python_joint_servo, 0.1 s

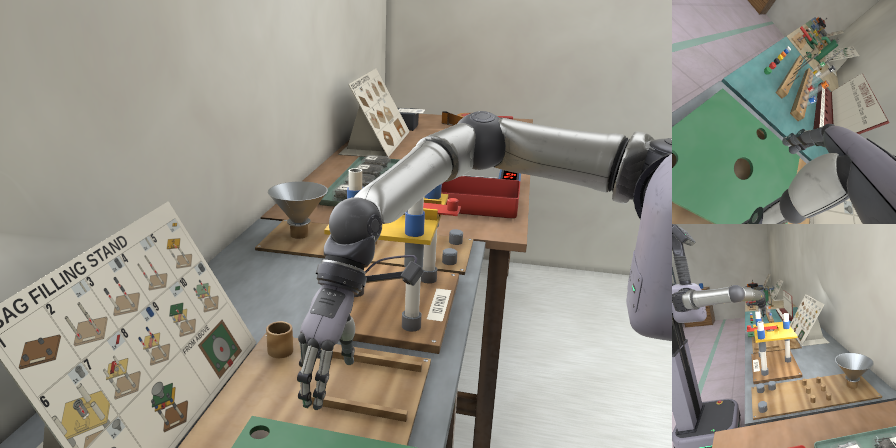R joints 97 15 76 86 -72 -42 -17, 476 152 138, 0 0 -100, 16 99 0, 81, tips 12 -11 103, 20 89 104, 5 90 105, -8 34 55. Torso joints 765. Base. Camera 250 782 617, 30 -88 -37, -95 -32 -1
arm.servo_j([1.685, 0.259, 1.318, 1.501, -1.261, -0.732, -0.295])
arm.gripper.move(0.081)
arm.move_thumb(0.012, -0.011, 0.103)
arm.move_index(0.020, 0.089, 0.104)
arm.move_middle(0.005, 0.090, 0.105)
arm.move_ring(-0.008, 0.034, 0.055)
torso.move(0.765)
base.move(0.000, 0.000, 0.000)

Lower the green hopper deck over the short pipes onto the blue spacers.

arm.servo_j([1.487, 0.214, 1.364, 1.338, -1.238, -0.770, -0.626])
arm.move_thumb(0.013, -0.011, 0.103)
arm.move_index(0.020, 0.089, 0.105)
torso.move(0.771)
